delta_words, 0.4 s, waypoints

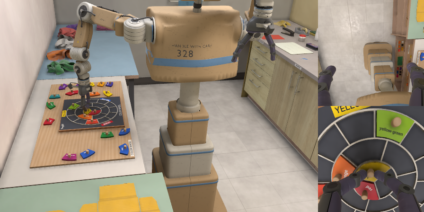R -370 848 1471, 0 100 1, 13 -1 99, 11, tips 0 -15 146, 0 13 146. L 353 389 1063, 0 100 0, -99 0 -17, 126, tips 0 75 146, 0 -74 147. Base. Camera 897, 1 49 87, 100 -3 0

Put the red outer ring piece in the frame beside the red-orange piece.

R left 13 up 28 near 7 cw 8 open 17t500491500i500510500 L right 0 tipaway 0 B500500500
